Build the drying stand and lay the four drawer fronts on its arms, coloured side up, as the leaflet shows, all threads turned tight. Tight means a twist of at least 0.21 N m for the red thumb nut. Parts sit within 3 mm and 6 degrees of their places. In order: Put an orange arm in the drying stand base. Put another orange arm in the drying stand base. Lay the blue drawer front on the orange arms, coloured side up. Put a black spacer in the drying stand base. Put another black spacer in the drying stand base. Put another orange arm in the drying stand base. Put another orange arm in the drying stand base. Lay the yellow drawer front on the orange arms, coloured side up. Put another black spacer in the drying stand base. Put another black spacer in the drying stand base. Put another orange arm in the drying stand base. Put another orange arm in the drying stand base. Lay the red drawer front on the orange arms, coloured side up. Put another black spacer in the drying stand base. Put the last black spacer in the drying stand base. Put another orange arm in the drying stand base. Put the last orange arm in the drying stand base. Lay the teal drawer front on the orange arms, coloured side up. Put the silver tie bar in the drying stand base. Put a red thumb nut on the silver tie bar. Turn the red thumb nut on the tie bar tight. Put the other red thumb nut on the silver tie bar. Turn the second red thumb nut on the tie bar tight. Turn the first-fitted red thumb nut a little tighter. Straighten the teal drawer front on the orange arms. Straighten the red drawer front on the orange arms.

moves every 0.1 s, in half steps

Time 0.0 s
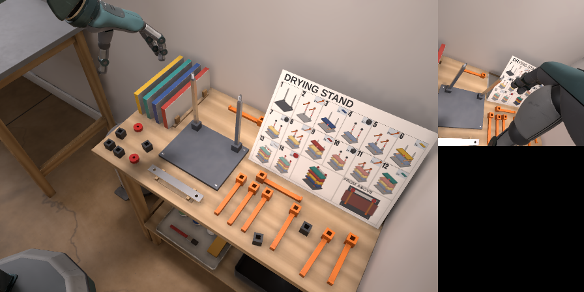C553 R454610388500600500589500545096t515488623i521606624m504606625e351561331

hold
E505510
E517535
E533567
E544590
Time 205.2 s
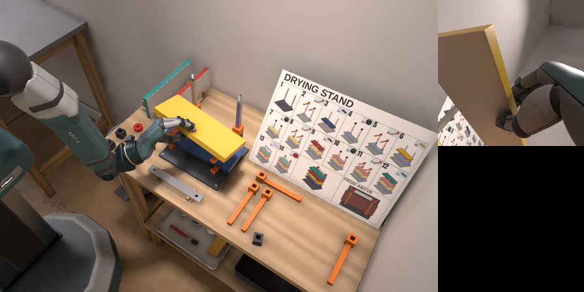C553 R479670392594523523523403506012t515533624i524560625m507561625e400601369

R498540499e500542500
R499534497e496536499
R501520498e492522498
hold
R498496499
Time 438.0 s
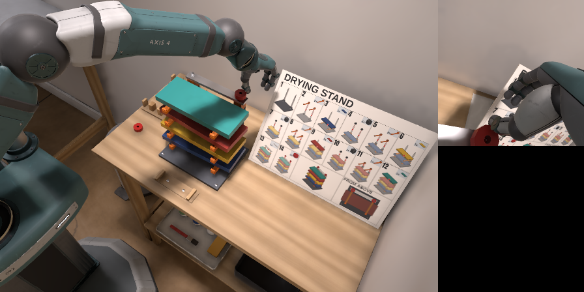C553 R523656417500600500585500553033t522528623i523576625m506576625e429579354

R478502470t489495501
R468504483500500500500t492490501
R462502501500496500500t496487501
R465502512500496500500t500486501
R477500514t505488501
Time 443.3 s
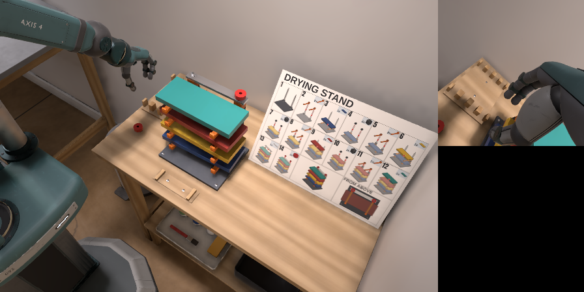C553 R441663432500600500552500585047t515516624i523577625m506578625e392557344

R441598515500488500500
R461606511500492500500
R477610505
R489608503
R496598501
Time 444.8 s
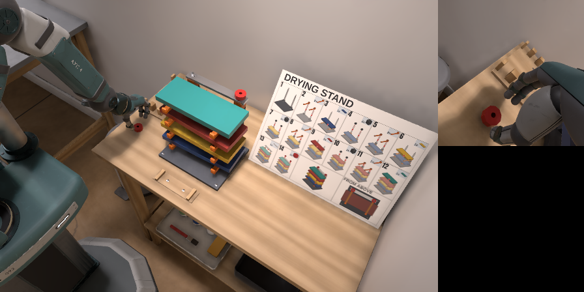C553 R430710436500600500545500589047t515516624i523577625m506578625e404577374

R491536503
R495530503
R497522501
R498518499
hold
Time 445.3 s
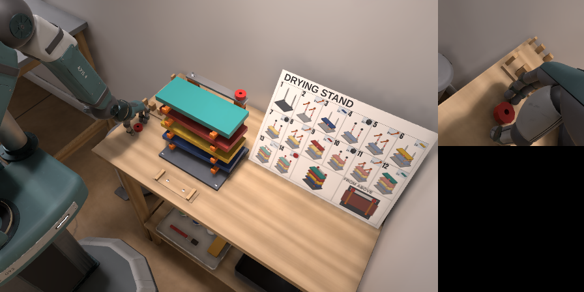C553 R429716436500600500544500590047t515516624i523577625m506578625e405582379

R500504500
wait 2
Rt500506500i500495500m500494500
Rt500512500i500489500m500488500
Ri500489500m500488500
Rt500510500i500489500m500489500
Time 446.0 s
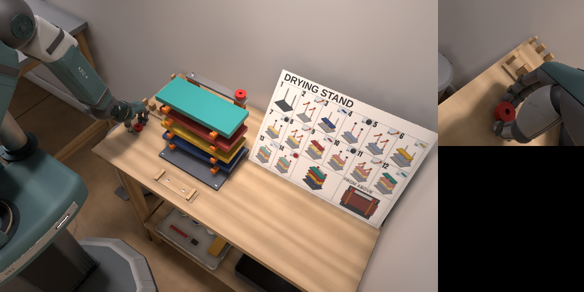C553 R430717437500600500544500590028t515525624i524568625m506568626e406582379

Rt500502500i500495500m500499499
Rt501504499i500499499m500497498
Rt502517495i499494498m499492496
Rt503529490i498488496m499486495
R500498500t503530488i498486495m499485494
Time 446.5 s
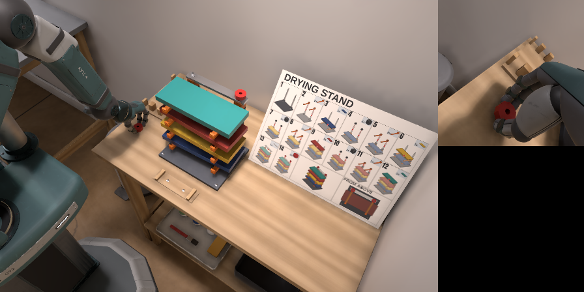C553 R430717437500600500544500590023t516528624i524565625m506566625e406582379

R500490500t502530489i498485495m500483494
R500480500m500483493
R500472500i498485495
R500466500t502530488
R500458500
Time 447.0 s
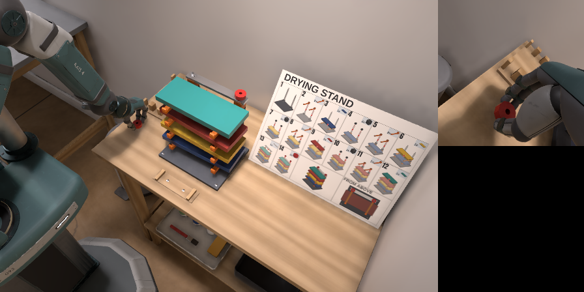C553 R430711437500600500544500590022t516528624i524564625m507565625e404579376

R498456499t502529489i497487496m499484493
R499470497
hold
Rt502528490
hold
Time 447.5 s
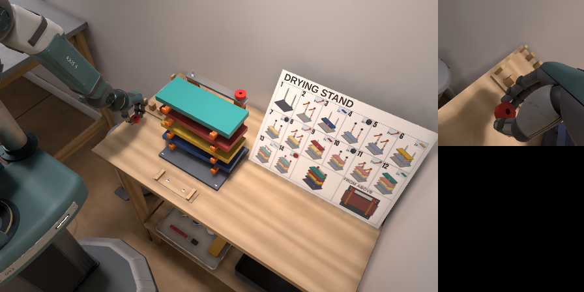C553 R430705436500600500544500590022t516528624i523565625m507565625e402574372

Rt502527490m499485494 B501500500
R500498500 B510500500
B523500500
B533500500
B532500500
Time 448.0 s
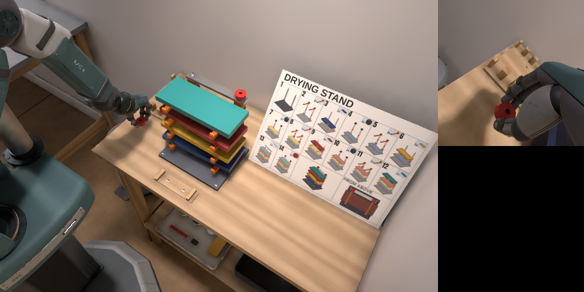C553 R436705432500600500544500590022t516528624i523565625m507565625e409574368

R497500501 B520500500
hold
hold
hold
hold
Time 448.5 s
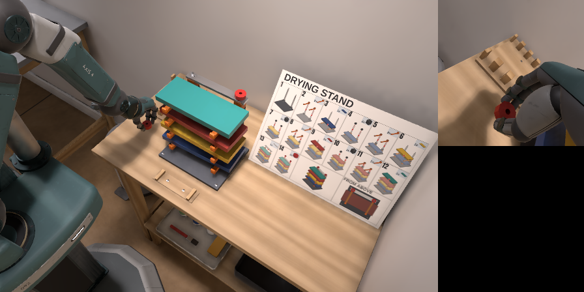C553 R440705430500600500544500590022t516528624i523565625m507565625e413574365

Rt501526491i499487496
hold
hold
R500472500
R500440500
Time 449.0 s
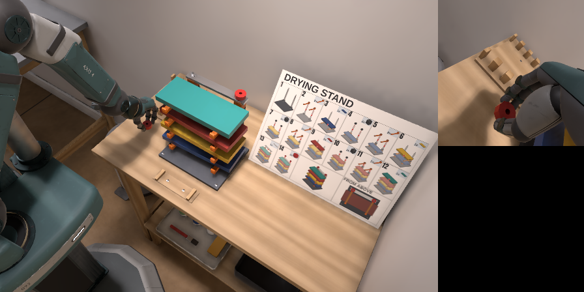C553 R440703429500600500544500590022t515528624i525564625m507565626e412573364

R498414499
R501402498
R504394501
R508394501
R516396503500504500500
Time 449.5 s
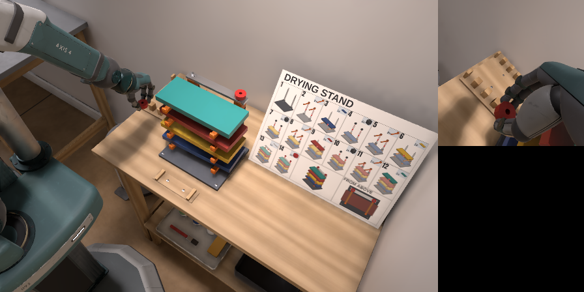C553 R441679429500600500545500590022t515528624i525564625m507565626e405562348

R528400505500506500500
R542406507499508502500
R556414509498510499500
R574428513500512500500
R587444515500514500500
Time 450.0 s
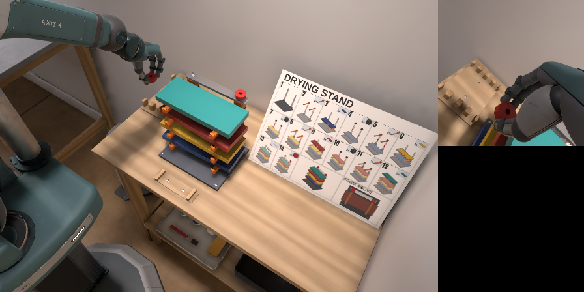C553 R453655432500600500551500586022t515528624i525564625m507565626e403558339

R596458516500514500500
R596466514500514500500
R589474512500512500500
R577482510500510500500
R556498508500508500500
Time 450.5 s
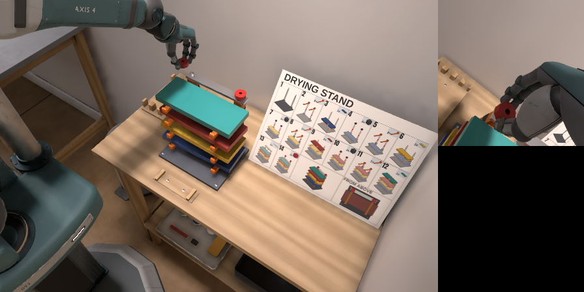C553 R475647436499600499561501579022t515528624i525564625m507565626e411562345

R534512505
R516514501
hold
hold
hold
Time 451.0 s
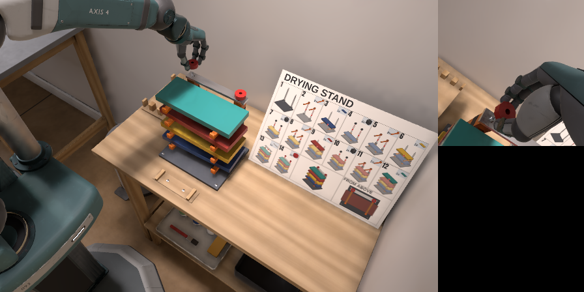C553 R480649436499600499563501578022t515528624i525564625m507565626e414564347

R498512499503500499500
R498524499
R498530499
R500524500
R500518500
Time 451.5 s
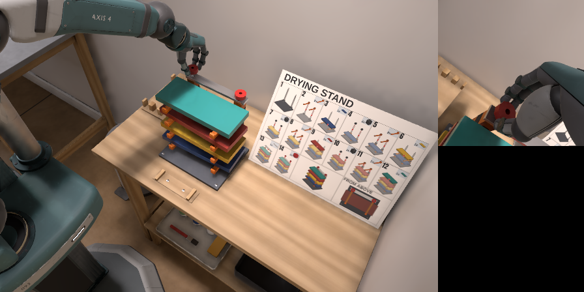C553 R480654436500600500563500578022t515528624i525564625m507565626e415565348

R500510500
R501506498503506503500
R503504499506514506500t502525491i497489496m499486494
R503504497514528515500
R504502495521540519500
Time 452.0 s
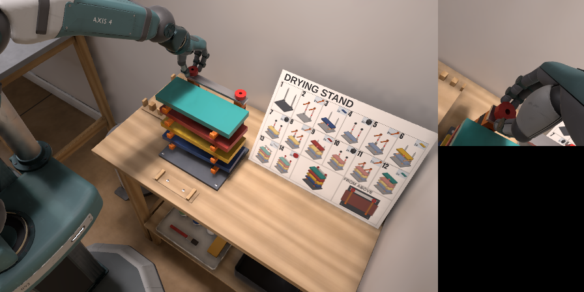C553 R480655436495600506570499571022t515527624i524564625m507565625e415565348

R504502493525544521500t503527490i498488496
R503502490527544521500t503529489i498487495m499485494
R502502492528540517500
R501502492527534515500
R500502494516520509500t501530488i498486495
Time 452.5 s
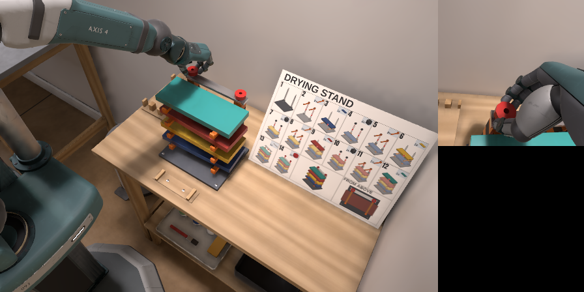C553 R480655436486594532591499542022t517527624i523564625m506564624e414563345

R501500498507508504500
Rt500531488i498485495
hold
Rt500524492i498489497m500490497
Rt500508498i499496499m500496499
Rt500499500i500501500m500501500
R498500499t500497500i500503500m500503500
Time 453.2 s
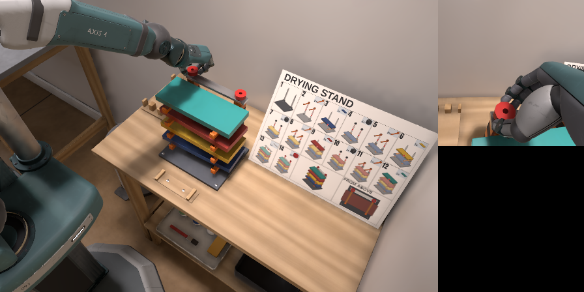C553 R480655436485592535592500539026t517524624i524566626m506565624e414563345

Rt500496500i500505500m500505500
Rt499490499i500512499m500512500
Rt498492500m500510501
Rt498496500i500506500m500506501
R500500500498496499500
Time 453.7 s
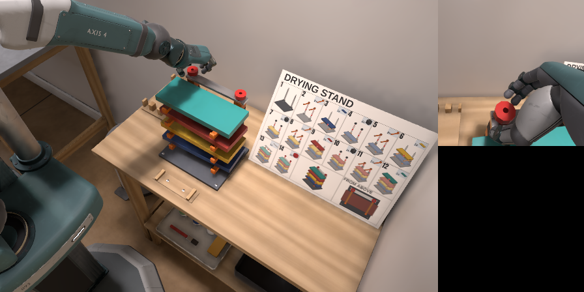C553 R480655436485592535592500539046t515516624i524577625m507577625e414563345

R502498507488482492500
R505498512476466482500
R506498514471458478500
R503500516471454478500
R503498516471454478500
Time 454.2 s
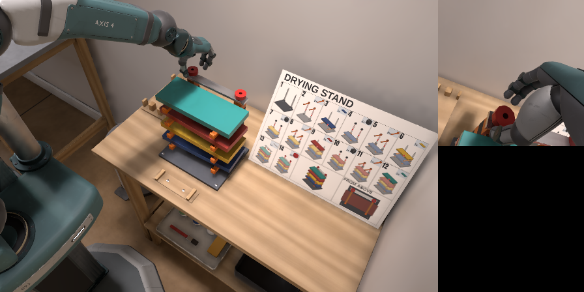C553 R481655438493599511574498567047t515516624i524577625m507577625e415565348

R501498517473456481500t500501500
R497498522483470488500
R491500529494484494500t499504500
R497500535t500507500
R510500535t501510500
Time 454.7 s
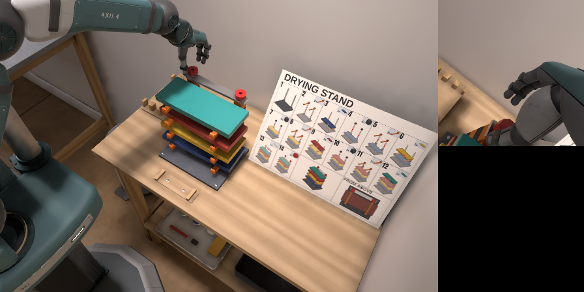C553 R481655444500600499560500580054t517508625i524577625m507577625e417568353

R525500527t500512499
R536500513502504501500t497514499
R537500497502506501500t492513499
R533500483502506501500t490509499
R518502470500506500500t490502499
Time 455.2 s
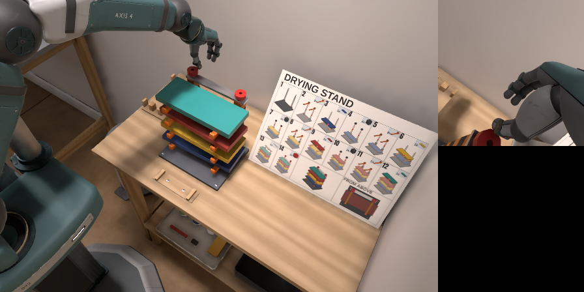C553 R488655444500600500563500578036t516526623i524577625m507577625e421571356

R503502465t493497500
R489500469t496495500
R476500476t498493501
R468500488500498500500t500493501
R466500502500496500500t503492501
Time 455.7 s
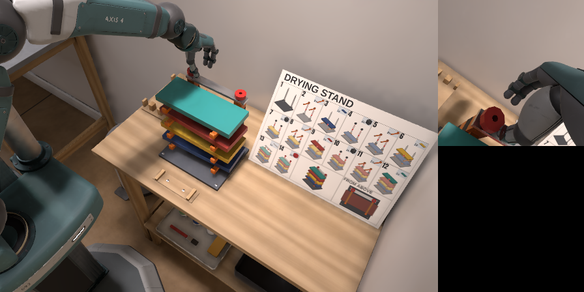C553 R484655438500600500563500578042t507521623i524577625m507577625e418567351

R469502517500494500500t506492501
R478500531500494500500t509496501
R495500536t511501501
R509500537t510506501
R525500527t506511500
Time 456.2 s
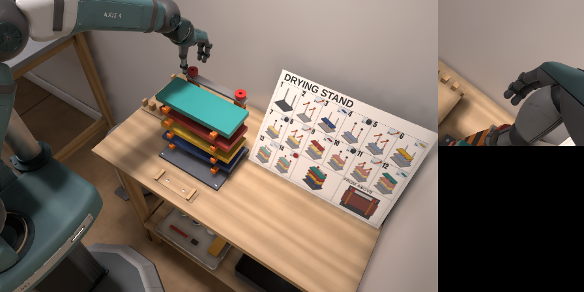C553 R481656445500600499560501580055t519507625i524577625m507577625e418569354

R533500515502504501500t502513500
R537500497502506501500t497512499
R533500483500506500500t495510500
R522502469500504500500t493503500
R508504463500504500500t491497501
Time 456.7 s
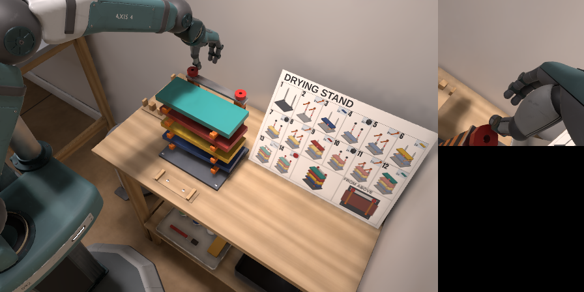C553 R489655443500600500564500577034t522528623i524577625m507577625e421571355

R488504465t489492501
R472504474t490488501
R464502488500496500500t495486501
R463502503500494500500t499487501
R469502518500494500500t504490501
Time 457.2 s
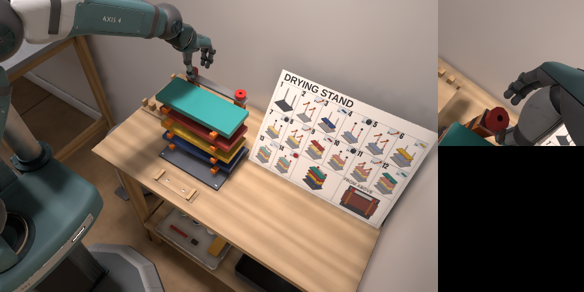C553 R482656439500600500562500578048t506514624i524577625m507577625e417567351

R478500529500494500500t507495501
R495500534t509500501
R508500534t509504500
R523500526t507510500
R534500517503504499500t503514500
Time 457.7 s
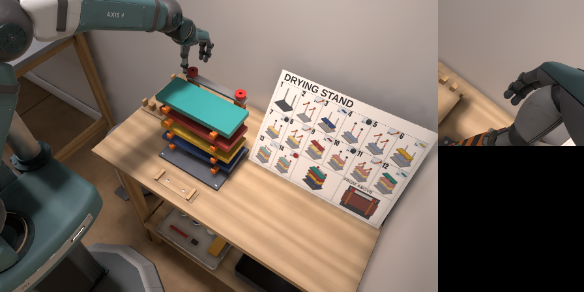C553 R483656446500600499561501580057t523505624i524577625m507577625e419570355

R538500500503506499500t498516500
R535502484500506500500t495515499
R524502470500504500500t490510499
R508502463500504500500t489501500
R488502467t488496501
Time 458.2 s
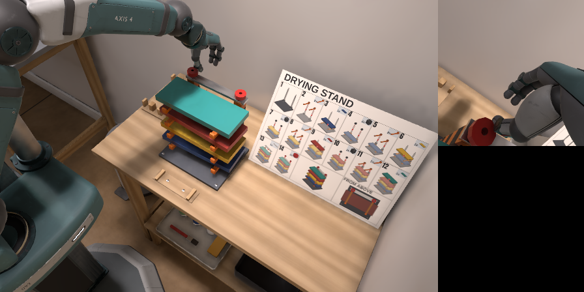C553 R489656441500600500564500576034t521528622i524577625m507577625e421570354

R472502474500498500500t489492501
R466504489500496500500t493488502
R463502503500494500500t498488501
R469502517500494500500t502489501
R478500529500494500500t506493501
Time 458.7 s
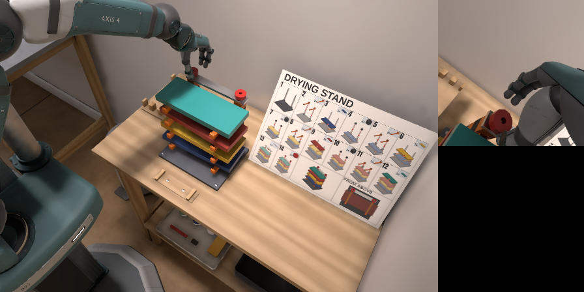C553 R481656440500600500561500579050t504512623i524577625m507577625e417567351

R492500537500496500500t509498501
R507500538t512504501
R525502527t511511501
R535500515502504501500t506516501
R539500498502506501500t500518500
